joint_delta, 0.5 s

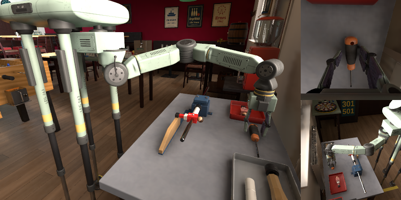R joints -44 105 103 74 72 82 -118, 837 85 811, 0 1 -100, 100 0 0, 49. Torso joints 593. Base. Camera 700 -639 1177, -39 85 -36, 91 41 -1

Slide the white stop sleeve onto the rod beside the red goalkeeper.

R530519450524496541754491 B500500500
